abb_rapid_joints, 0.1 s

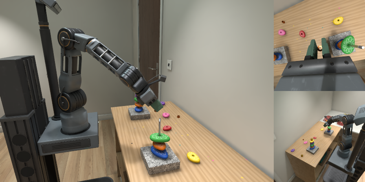R joints 39 3 120 -133 -30 -67, 459 -231 1010, 65 -5 -76, -12 -99 -4, 16. Torso joints 435. Base. Camera 214 -891 1294, 21 93 -29, 97 -23 -2
MoveAbsJ [38.6,3.4,120.2,-132.9,-29.9,-67.0], vmax, fine, tool0;
g_MoveTo 16.4;
Set_torso [435.5];
Set_base [0.0,0.0,0.0];

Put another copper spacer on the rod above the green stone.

MoveAbsJ [44.6,3.1,118.2,-134.7,-28.7,-63.7], vmax, fine, tool0;
g_MoveTo 0.4;
